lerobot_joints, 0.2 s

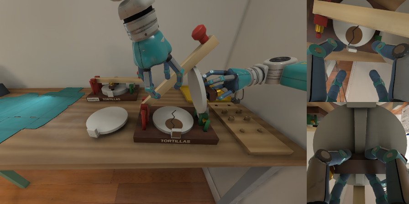R joints 53 25 -37 48 -56 80 43, 536 -73 180, -20 94 -28, -74 5 67, 36, tips 0 -23 123, 24 0 122, 0 26 123, -26 0 123. L joints 85 46 -81 120 -113 67 83, 428 63 218, 33 -26 -91, 90 -18 38, 62, tips 0 38 123, 38 0 123, 0 -38 123, -38 0 123. Torso joints 558. Base. Head 14 31. Camera 164 22 324, 83 21 -52, 25 -97 0
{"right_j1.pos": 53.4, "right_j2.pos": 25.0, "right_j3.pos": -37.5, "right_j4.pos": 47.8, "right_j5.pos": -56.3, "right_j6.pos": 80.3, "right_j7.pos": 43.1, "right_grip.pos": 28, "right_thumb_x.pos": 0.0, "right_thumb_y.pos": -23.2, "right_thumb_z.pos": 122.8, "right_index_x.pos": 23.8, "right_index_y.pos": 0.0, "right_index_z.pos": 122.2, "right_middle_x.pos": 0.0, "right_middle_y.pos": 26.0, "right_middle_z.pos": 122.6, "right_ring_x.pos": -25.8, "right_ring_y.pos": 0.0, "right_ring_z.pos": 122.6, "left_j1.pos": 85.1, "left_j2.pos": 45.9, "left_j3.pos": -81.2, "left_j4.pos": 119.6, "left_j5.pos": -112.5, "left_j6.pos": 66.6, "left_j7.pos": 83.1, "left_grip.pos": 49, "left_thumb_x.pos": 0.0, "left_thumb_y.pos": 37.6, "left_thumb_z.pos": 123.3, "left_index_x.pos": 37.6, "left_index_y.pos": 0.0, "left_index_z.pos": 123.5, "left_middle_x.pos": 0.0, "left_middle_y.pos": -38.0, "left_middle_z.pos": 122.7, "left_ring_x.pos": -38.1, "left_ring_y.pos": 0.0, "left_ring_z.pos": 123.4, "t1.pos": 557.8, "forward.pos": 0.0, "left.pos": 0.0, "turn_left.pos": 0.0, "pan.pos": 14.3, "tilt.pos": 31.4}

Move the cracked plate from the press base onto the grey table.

{"right_j1.pos": 53.4, "right_j2.pos": 25.2, "right_j3.pos": -37.5, "right_j4.pos": 48.3, "right_j5.pos": -56.2, "right_j6.pos": 80.2, "right_j7.pos": 43.4, "right_grip.pos": 17, "right_thumb_x.pos": 0.0, "right_thumb_y.pos": 3.7, "right_thumb_z.pos": 107.0, "right_index_x.pos": -10.5, "right_index_y.pos": 0.0, "right_index_z.pos": 99.5, "right_middle_x.pos": -2.0, "right_middle_y.pos": -11.0, "right_middle_z.pos": 98.6, "right_ring_x.pos": 11.0, "right_ring_y.pos": 0.0, "right_ring_z.pos": 98.9, "left_j1.pos": 85.7, "left_j2.pos": 38.3, "left_j3.pos": -83.7, "left_j4.pos": 117.3, "left_j5.pos": -114.7, "left_j6.pos": 74.2, "left_j7.pos": 93.9, "left_grip.pos": 49, "left_thumb_x.pos": 0.0, "left_thumb_y.pos": 37.6, "left_thumb_z.pos": 123.3, "left_index_x.pos": 37.5, "left_index_y.pos": 0.0, "left_index_z.pos": 123.5, "left_middle_x.pos": 0.0, "left_middle_y.pos": -38.3, "left_middle_z.pos": 122.6, "left_ring_x.pos": -38.0, "left_ring_y.pos": 0.0, "left_ring_z.pos": 123.5, "t1.pos": 558.1, "forward.pos": 0.0, "left.pos": 0.0, "turn_left.pos": 0.0, "pan.pos": 14.3, "tilt.pos": 31.4}
